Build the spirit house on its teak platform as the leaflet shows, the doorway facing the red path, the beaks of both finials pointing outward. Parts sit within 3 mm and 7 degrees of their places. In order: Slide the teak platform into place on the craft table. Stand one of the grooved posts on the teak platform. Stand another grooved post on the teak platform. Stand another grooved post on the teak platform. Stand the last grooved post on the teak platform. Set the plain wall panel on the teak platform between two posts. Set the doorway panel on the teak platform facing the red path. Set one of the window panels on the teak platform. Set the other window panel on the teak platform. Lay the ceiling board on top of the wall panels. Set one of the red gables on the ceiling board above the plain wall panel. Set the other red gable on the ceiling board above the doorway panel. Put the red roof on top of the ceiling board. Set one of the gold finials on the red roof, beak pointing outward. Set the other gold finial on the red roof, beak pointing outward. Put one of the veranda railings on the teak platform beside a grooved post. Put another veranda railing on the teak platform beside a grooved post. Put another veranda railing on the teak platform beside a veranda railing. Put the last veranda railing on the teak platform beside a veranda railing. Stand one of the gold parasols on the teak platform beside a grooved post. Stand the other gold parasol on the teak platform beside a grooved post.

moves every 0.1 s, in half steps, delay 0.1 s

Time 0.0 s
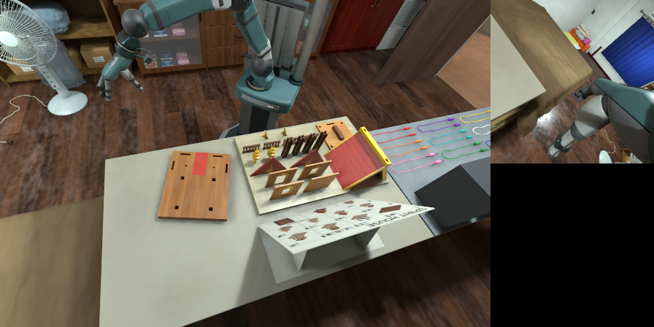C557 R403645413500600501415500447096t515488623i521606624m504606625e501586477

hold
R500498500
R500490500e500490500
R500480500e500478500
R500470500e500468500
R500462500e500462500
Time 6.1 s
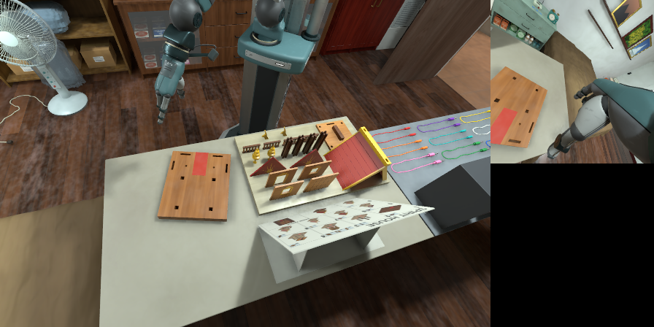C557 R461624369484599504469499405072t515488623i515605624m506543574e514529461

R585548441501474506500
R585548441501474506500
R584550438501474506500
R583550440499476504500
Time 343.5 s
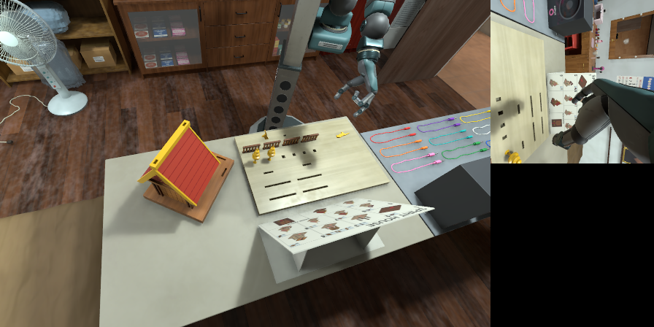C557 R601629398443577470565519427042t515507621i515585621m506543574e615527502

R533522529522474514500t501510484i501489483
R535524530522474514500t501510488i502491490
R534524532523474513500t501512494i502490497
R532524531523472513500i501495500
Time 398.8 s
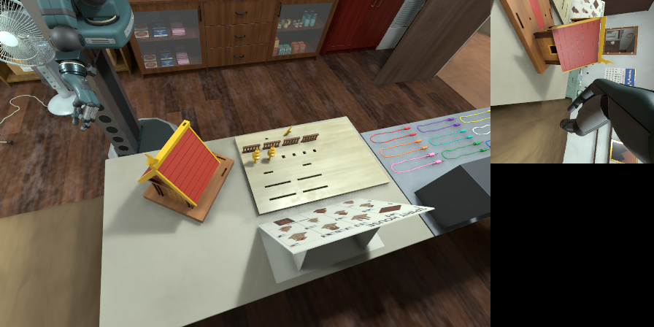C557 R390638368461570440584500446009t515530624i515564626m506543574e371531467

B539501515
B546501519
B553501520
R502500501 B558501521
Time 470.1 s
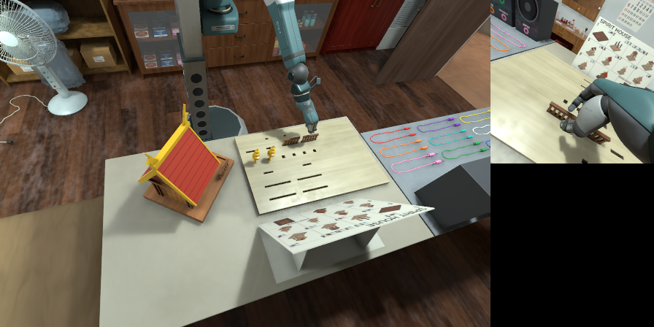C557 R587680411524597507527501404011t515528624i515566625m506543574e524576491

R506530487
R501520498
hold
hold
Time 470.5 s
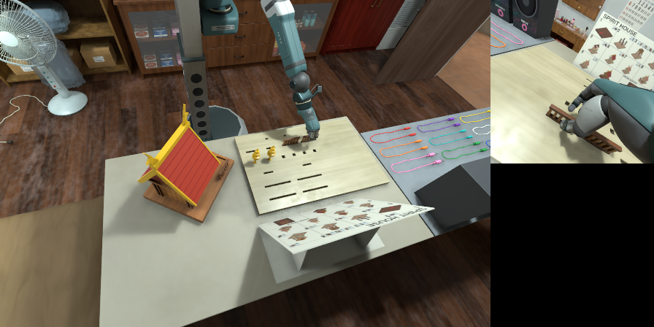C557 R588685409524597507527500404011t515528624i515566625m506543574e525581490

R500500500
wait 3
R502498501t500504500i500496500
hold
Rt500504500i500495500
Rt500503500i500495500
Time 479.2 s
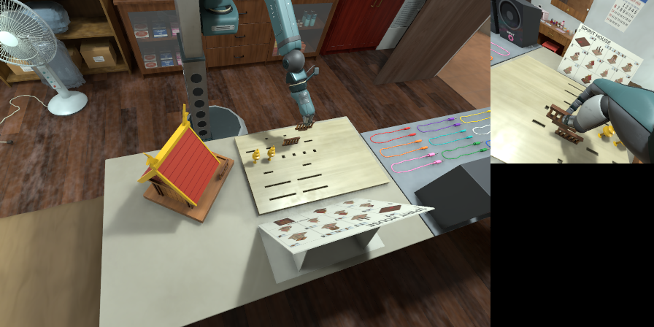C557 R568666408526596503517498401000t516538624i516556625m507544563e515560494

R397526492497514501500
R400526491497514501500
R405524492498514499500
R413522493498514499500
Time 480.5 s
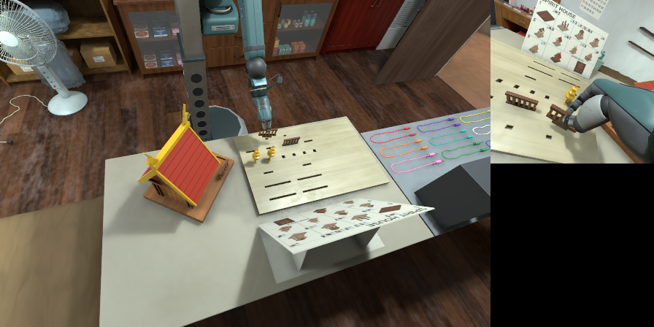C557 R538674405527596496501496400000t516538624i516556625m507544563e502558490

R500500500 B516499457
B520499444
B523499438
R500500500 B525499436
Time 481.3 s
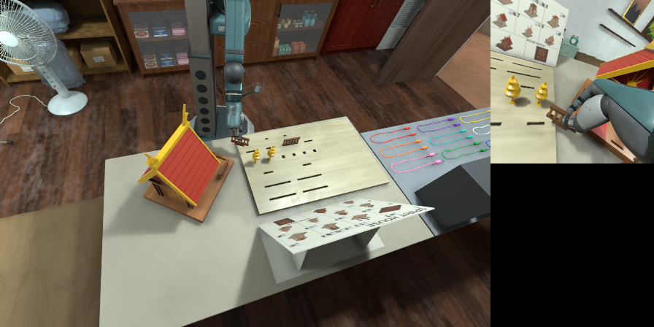C557 R505674391524596488470496405000t516538624i516556625m507544563e497558483

R502500501
R502500501
hold
hold
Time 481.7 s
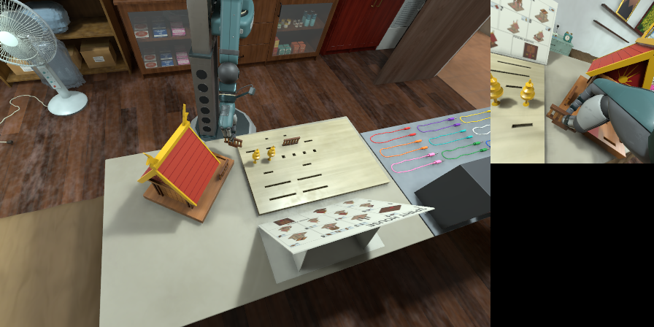C557 R502674391524596487467496406000t516538624i516556625m507544563e497558483

hold
hold
hold
R481502482500504500500
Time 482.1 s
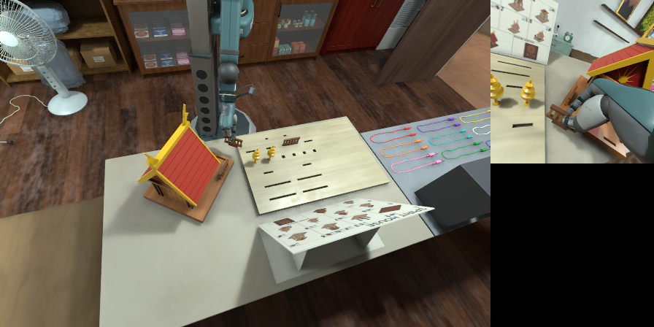C557 R502674390524596487467496406000t516538624i516556625m507544563e497558483

R461506465500508500500
R449508454500510500500
R447510453500510500500
R462516467
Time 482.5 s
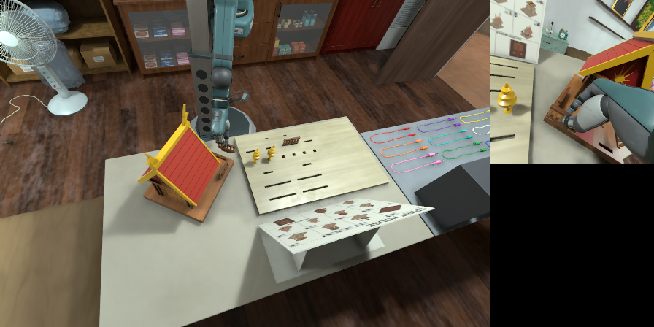C557 R492676381523596486461496408000t516538624i516556625m507544563e492565479

R478520483
R490514493498502499500
R496506499498502499500
R499502502
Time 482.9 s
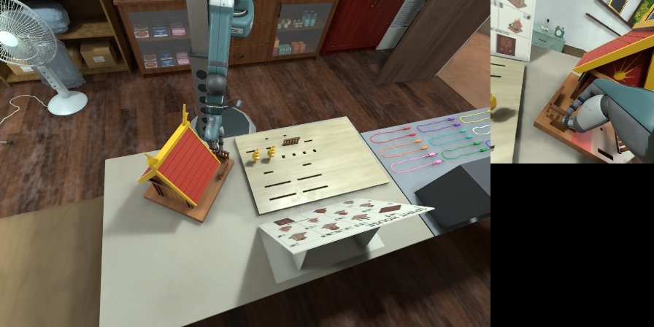C557 R490679379523596485460496408000t516538624i516556625m507544563e491568477

hold
hold
hold
R502502501499498502500
R504506501
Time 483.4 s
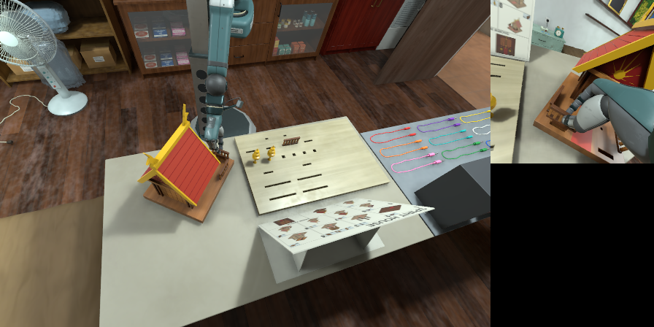C557 R490679380523596485461495408000t516538624i516556625m507544563e491568477

R504510501
R502512501
R500516500
R500518500
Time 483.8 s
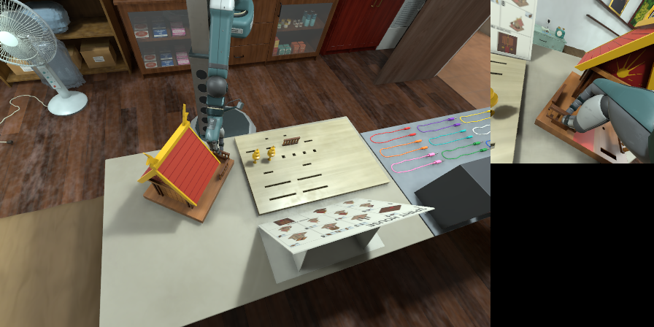C557 R491682380523596485461495408000t516538624i516556625m507544563e491570477

R500514500
R500506500
hold
hold
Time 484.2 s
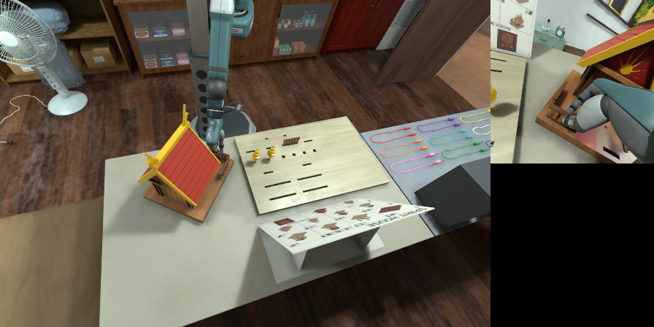C557 R491683380523596485461495408000t516538624i516556625m507544563e491572476

hold
Rt501504499i501496499m500501500
Rt500499500i500499500m500500499
Rt500498500i500502500m500499500
Rt500496500i499504500m500499500
Rt500493500i499509500m500500502
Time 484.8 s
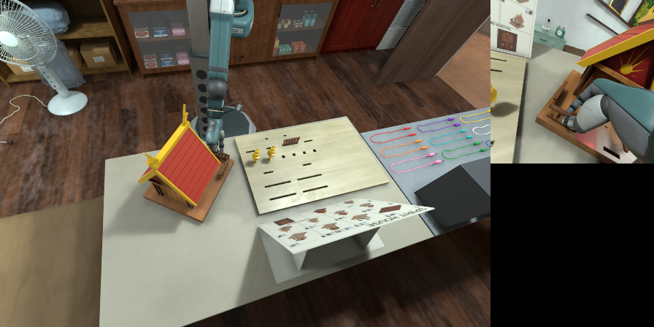C557 R491684380523596485461495408002t516534624i516559625m507544563e491572476

Rt500492500i499508500m500500504
Rt500495500m500500508
hold
R500488500m500500504
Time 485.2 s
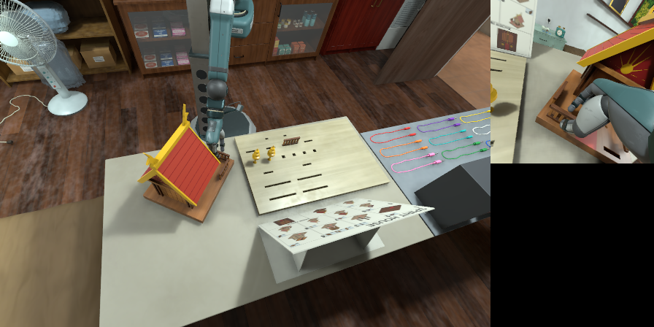C557 R491683380523596485461495408011t515528624i515566625m507543570e491572476

R500470500m500500502
R514460512502496501500m500500502
R539466531502490504500
R563480547502486504500m499500502
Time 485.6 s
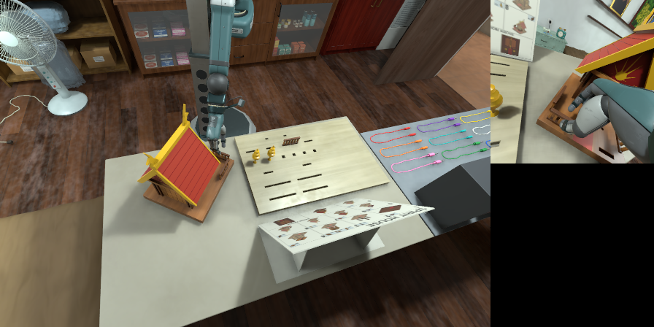C557 R494677383522597486464495407012t515528624i515566625m507543572e493565479

R579494558504482505500m499500502
R588500563504478505500
R589502564503476507500
R593504559503476507500
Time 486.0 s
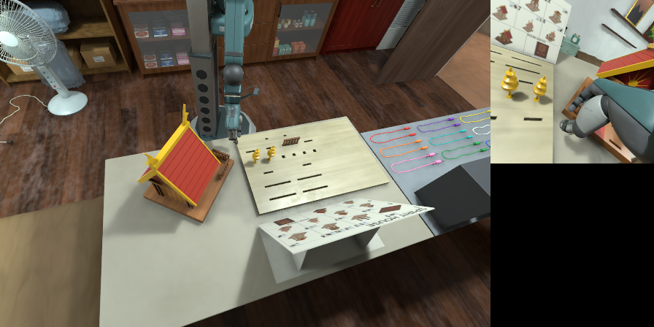C557 R514676398519598492482496402011t515528624i515566625m506543574e501557483

R599504554504474505500
R604504538504474505500
R608504521503472507500
R614504506503472507500
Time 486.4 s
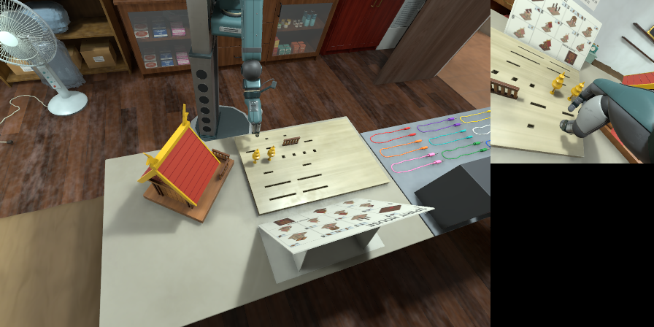C557 R537677405515599498503497400011t515528624i515566625m506543574e511555486

R616504498503472507500
R611504495503474507500
R603502494501476506500
R587502495499480504500
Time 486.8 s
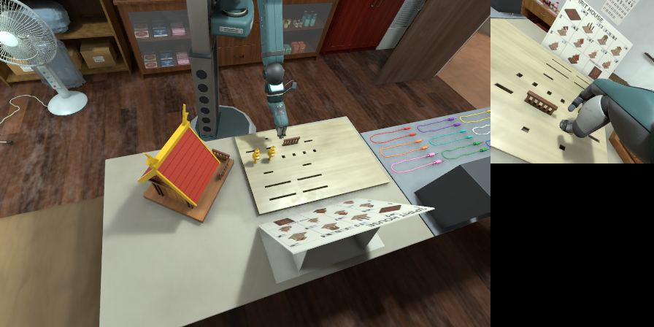C557 R559678403510599502522500402011t515528624i515566625m506543574e522560486

R564502497501486503500
R540500498
R519500501500496500500
hold
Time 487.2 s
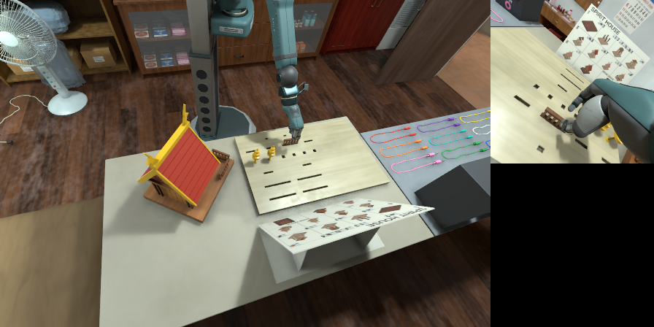C557 R566678403509600503527500404011t515528624i515566625m506543574e526563486

hold
hold
hold
R502514501
R502530501499502497500
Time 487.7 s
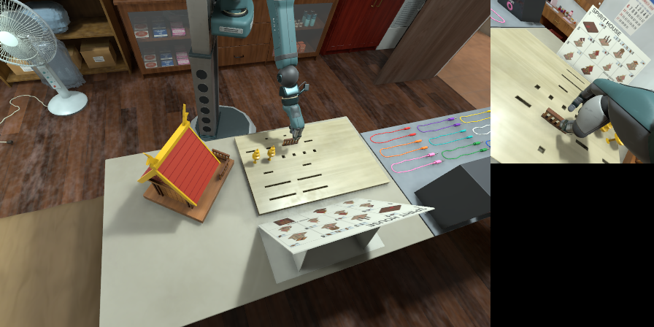C557 R566680403509600503527500404011t515528624i515566625m506543574e527564485

R501532498
R500524500
R500512500500500500500
R499506502
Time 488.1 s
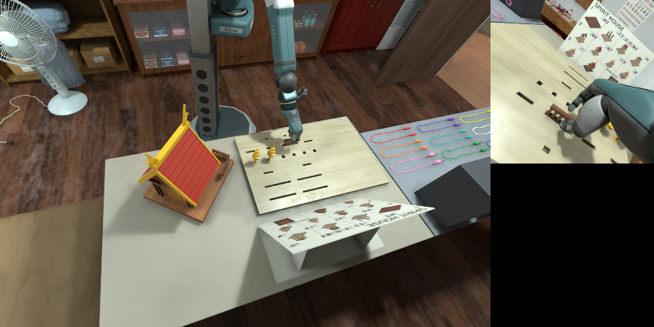C557 R567685403510599502526500404011t515528624i515566625m506543574e527568484

hold
hold
R500500500
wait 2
Rt499504501i500495500
hold
Rt500504500i501494500
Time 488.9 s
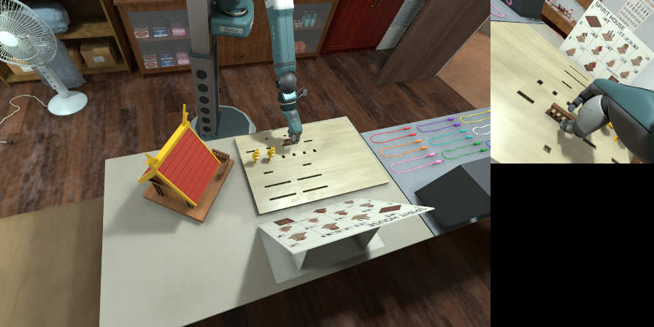C557 R567685403510600502526500404009t515530624i515564626m506543574e527568484

Rt500506500i500494500
Rt500506500i500494500
Rt500505500i500494500
Rt500506500i501494500
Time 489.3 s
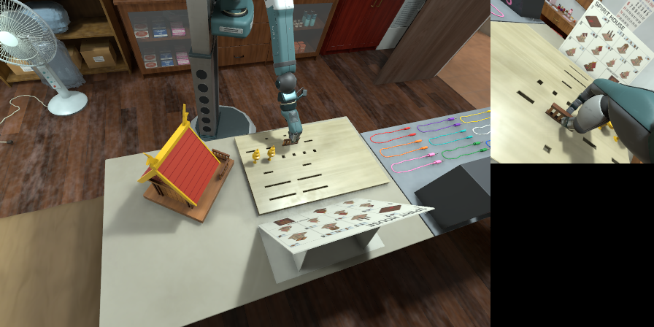C557 R567685403510600502526500404000t515536625i516557626m506543574e527568484

Rt500503499i500496499
Rt501507497i501493497m500500498
Rt501510496i502490495m501500497
Rt501512496i501493496m501500497
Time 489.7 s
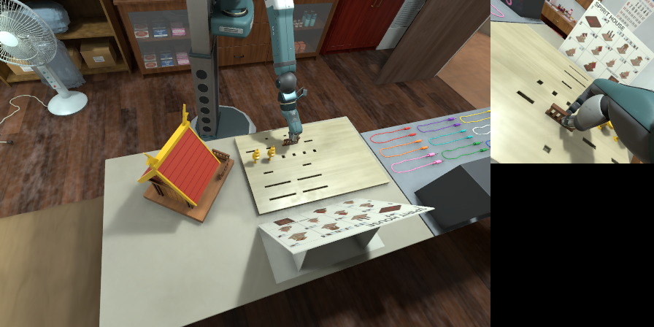C557 R567685403510600502526500404000t515535625i516554626m506543572e527568484

Rm500500497
R500494500t501510497m500500497
R500482500i501491497m500500497
R500474500
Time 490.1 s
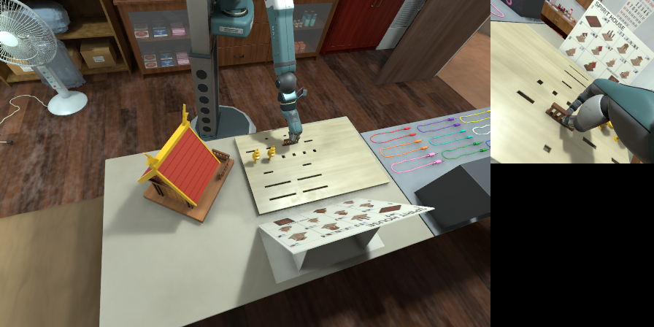C557 R566683403510600502526500404000t515538624i516556625m506543569e527567484

R500474500m500500497
R500482500
R500492500
R500496500m500500497
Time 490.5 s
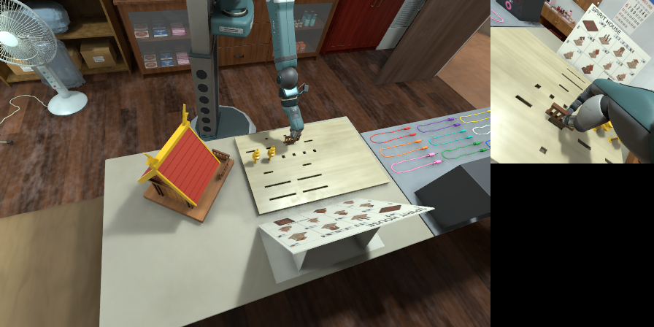C557 R566680403510600502526500404000t515538624i516556626m506544566e527564485

hold
hold
Rm500501498
hold
hold
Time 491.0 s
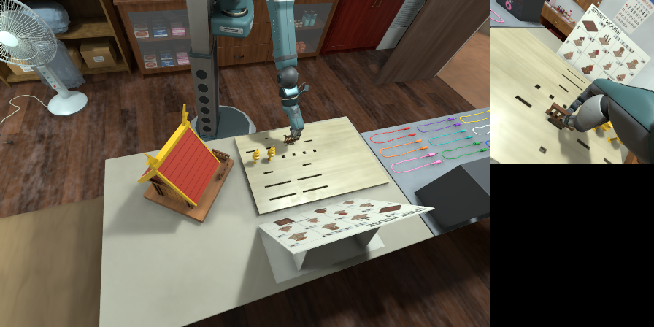C557 R566679403510600502526500404000t515538624i516556626m507544563e527564485

R487486498500502500500
R466476497500506500500
R437480494500510500500
R413490490500514500500
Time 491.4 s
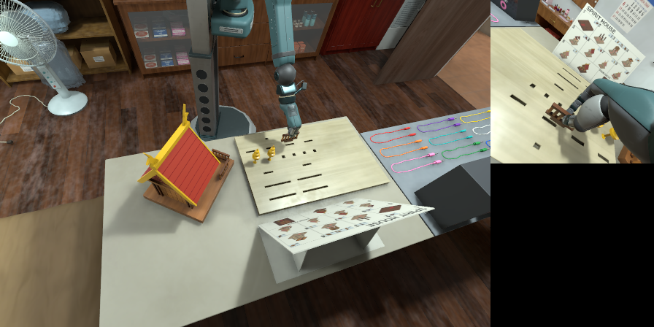C557 R559676403510600502522500402000t515538624i516556626m507545563e523560486

R402496488502518501500
R397498489502518501500
R394498490500520500500
R392498488500520500500
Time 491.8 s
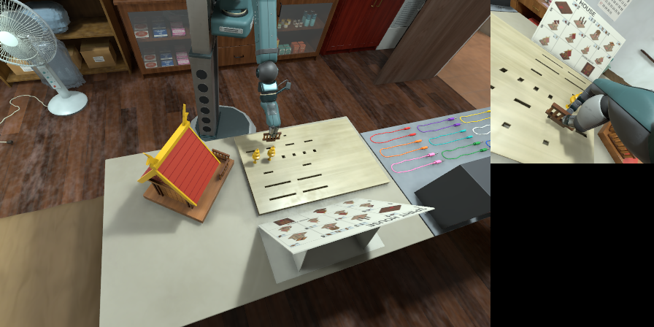C557 R537675400510599501508500400000t515538624i516556626m507545563e513557485

R393498487500518500500
R393498487500518500500
R392498488502520501500
R392498488502520501500
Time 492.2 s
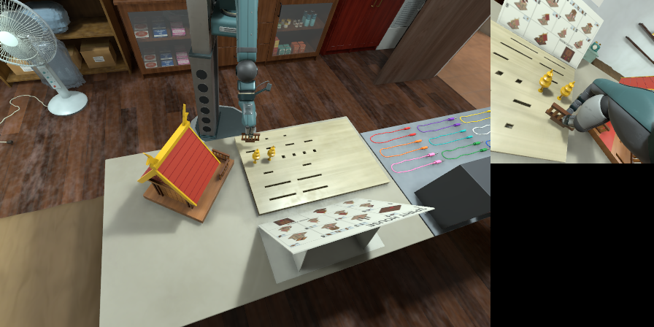C557 R512675397511599500492501400000t515538624i516556626m507545563e503556484

R392500488500518500500
R392500488500518500500
R392498488500518500500
R392498488500518500500
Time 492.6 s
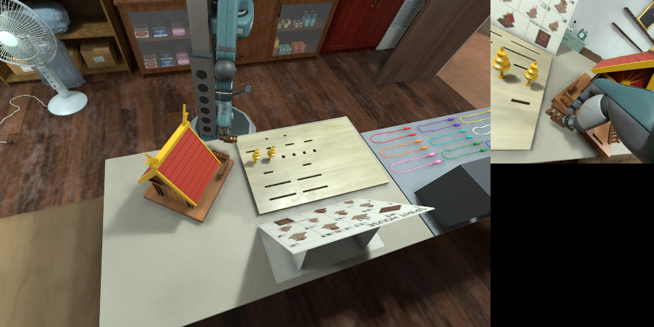C557 R492675395510599499479501402000t515538624i516556626m507545563e493557484

R391498490500518500500
R394498490500518500500
R400502491500516500500
R410504491500514500500
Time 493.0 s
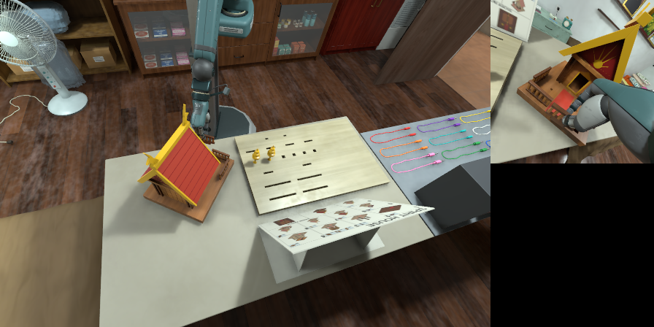C557 R467675392510599498465501406000t515538624i516556626m507545563e483560483

R437512494500510500500
R465520498500506500500
R486516500
R494506501
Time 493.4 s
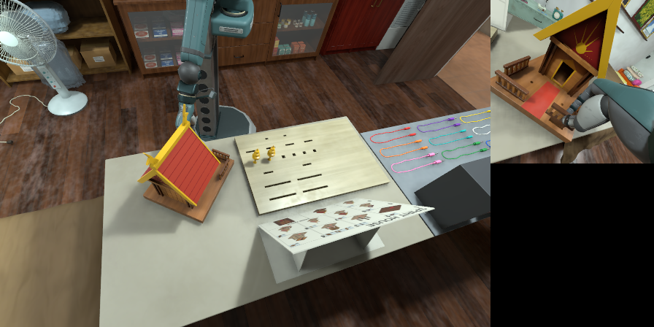C557 R460678392510599498461502408000t515538624i516556626m507545563e479564482

R497500501499500502500
hold
hold
R500504500
R500508500
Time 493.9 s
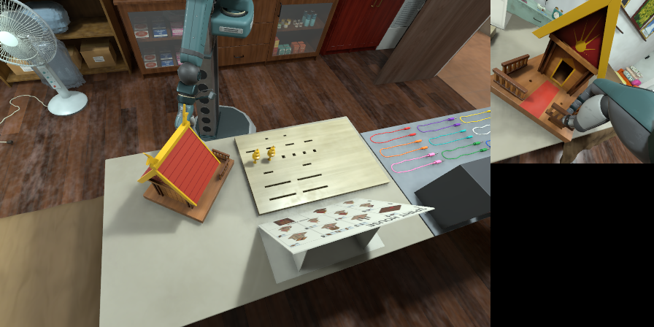C557 R460678392510599497461501408000t515538624i516556626m507545563e478564482

R500510500
R502510501
R502512501
R500512500
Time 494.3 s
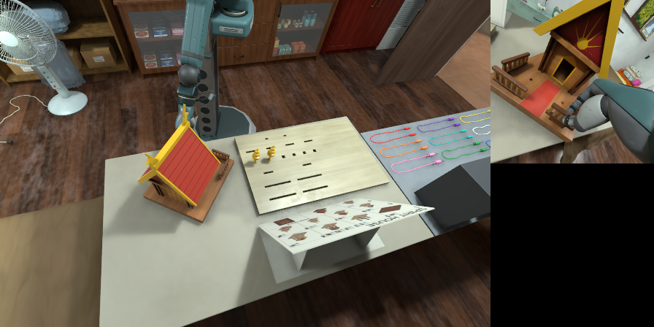C557 R460681392510599497462501408000t515538624i516556626m507545563e478565481

R500514500
R500514500
R503508499
R503504499
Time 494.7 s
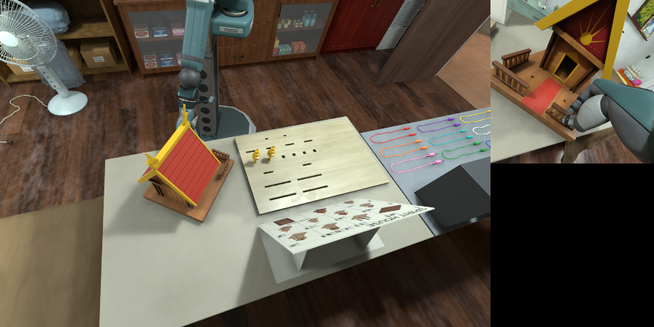C557 R460683392510599497462501408000t515538624i516556626m507545563e478567480

R500502500
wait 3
Rt501504499i501495499
Rt500501500i500499500
Rt500498500i500502500
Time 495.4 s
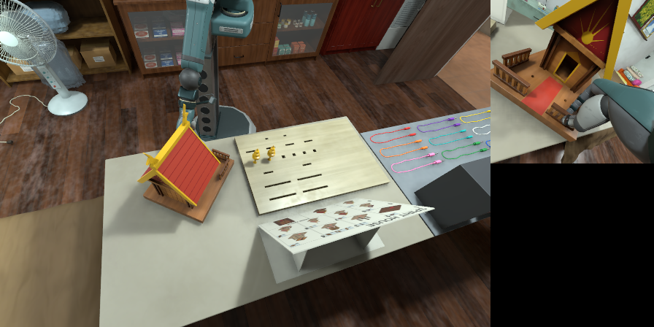C557 R460683392510599497462501408000t515537624i516556626m507545563e478567480

Rt500496500i500504500
Rt500491499i499509499m500500502
Rt500491500i499509499m500499507
Rt500495500i499506500m500499505
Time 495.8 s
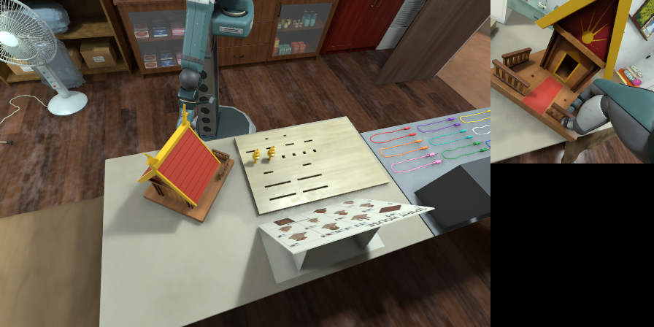C557 R460684392510599497462501408011t515528624i515565625m507544567e478567480

Rm500498505
R502490501500502500500m500498504
R504472501498502499500i500499500
R520462499494506494500m500500502
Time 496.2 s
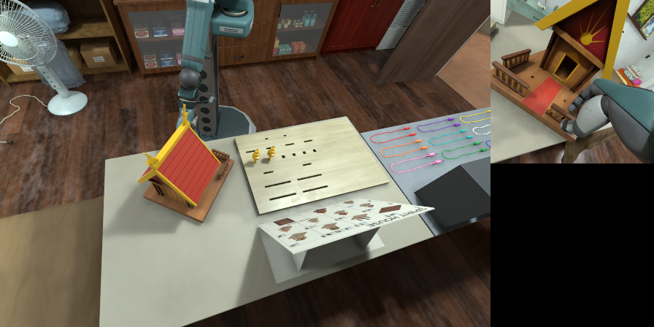C557 R461680392511599496460500408011t515528624i515566626m507542571e478565481

R543466497487514487500m500501502
R560472497482520481500
R564474497479520477500
R564474497479520477500m500501502
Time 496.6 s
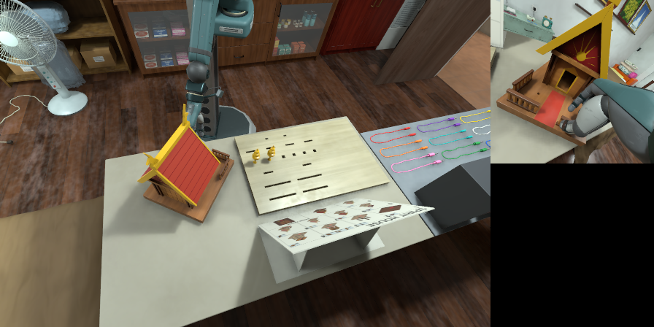C557 R474673390524595480447495415011t515528624i515566626m507542573e483559483

R564474497481518475500
R565474495482516473500
R565476495482516473500
R564476497482514473500
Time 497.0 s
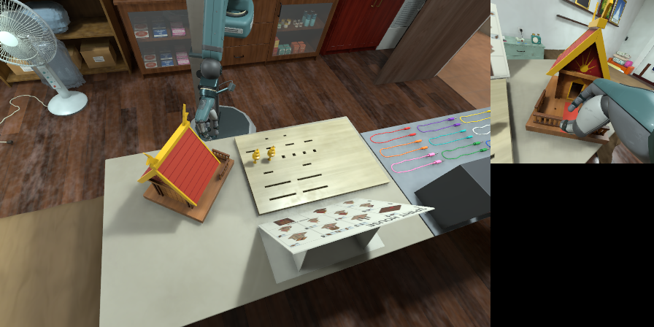C557 R487668389536586465437495422012t515528624i515566626m507543574e489556485

R564476497483514472500
R558480495484512473500
R548484496488510478500
R533488498491506484500
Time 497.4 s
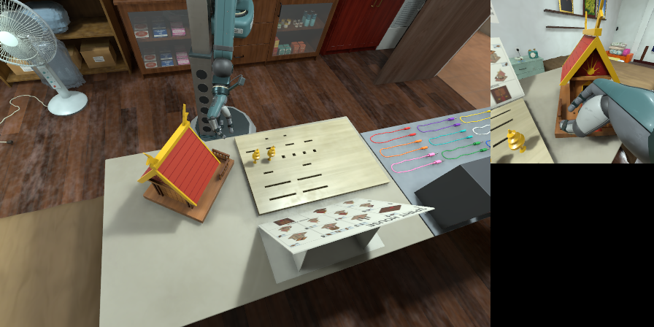C557 R500662387549572451429500429012t515528624i515566626m507543574e494554485

hold
R504500501
hold
hold
B503500499
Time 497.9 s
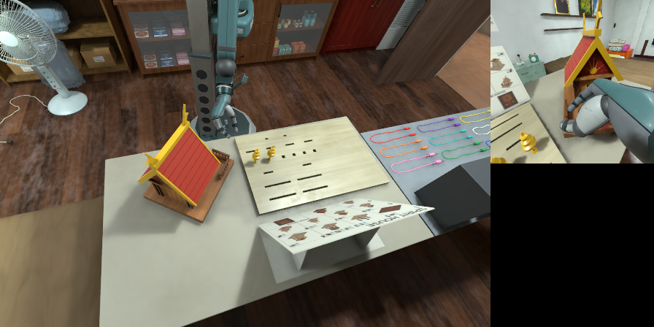C557 R501662387550571450429500429012t515528624i515566626m507543574e495554485

B513500494
B526500487
B540499478
R503500499 B550498471
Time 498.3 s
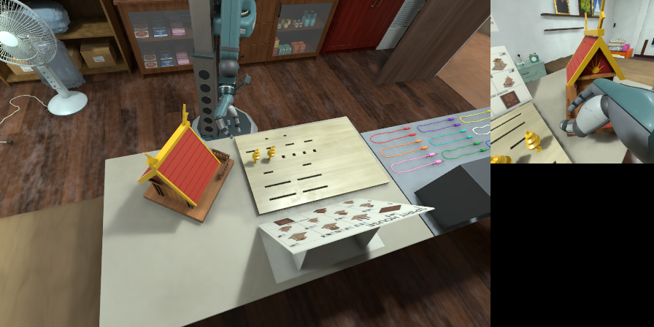C557 R506662387549570449428500431012t515528624i515566626m507543574e504554484

B557498470
B560498470
B560498470
B557498472
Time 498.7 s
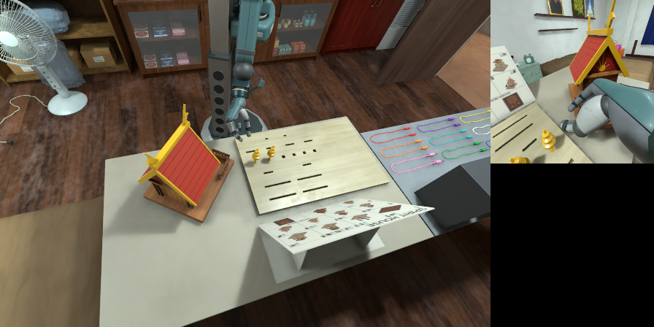C557 R517662382544571444421500438012t515528624i515566626m507543574e523554480

B551498476
B541498480
B529499487
B516499495
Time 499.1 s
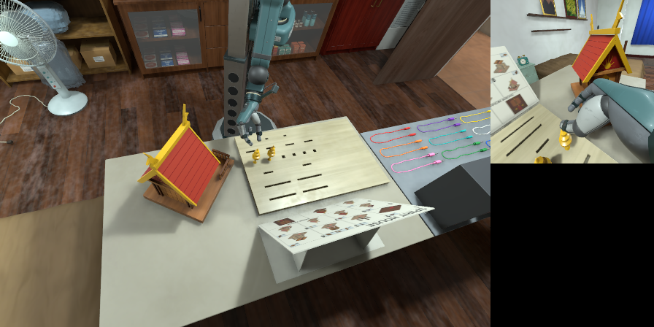C557 R524662379540571442418500443012t515528624i515566626m507543574e536554476

R499498502
hold
hold
hold
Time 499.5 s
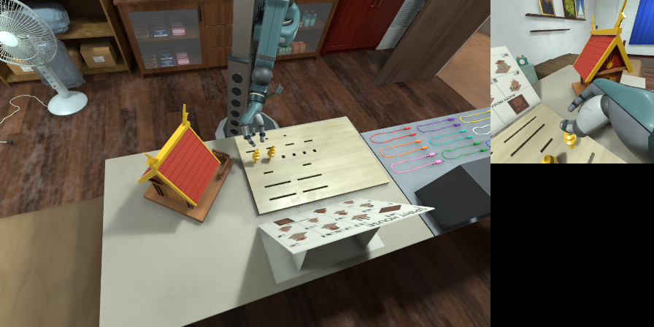C557 R525662379540571441417500444012t515528624i515566626m507543574e537554476

hold
R502520501t500490500i500509500 B500500500
R502540501
R503546499i500508500
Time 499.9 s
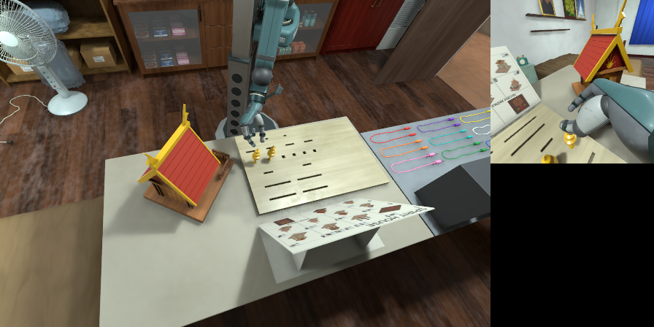C557 R525665379540571442417500444018t515524624i515570626m507543574e537557474

R503542499
R500540500500500500500
R500538500
R500534500
